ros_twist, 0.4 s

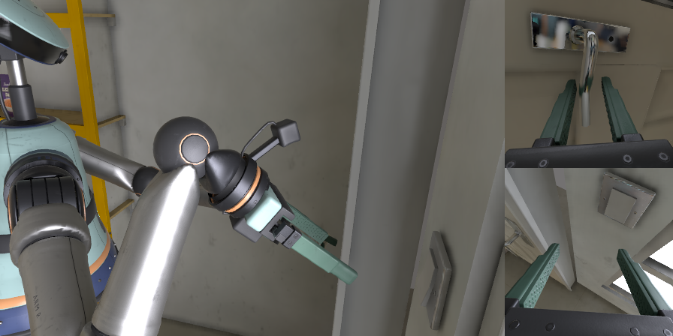R 356 -518 1209, 73 -23 -64, -31 -95 0, 80. L 567 -279 1014, 60 -71 -37, -40 13 -91, 34. Camera 58 -837 1483, 46 81 -35, 87 -49 1

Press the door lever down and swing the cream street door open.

right_twist: {linear: {x: 0.000, y: 0.000, z: 0.000}, angular: {x: 0.00, y: 0.00, z: 0.00}}
right_gripper: {position: 0.080}
left_twist: {linear: {x: 0.006, y: -0.006, z: -0.002}, angular: {x: 0.00, y: 0.00, z: 0.00}}
left_gripper: {position: 0.032}
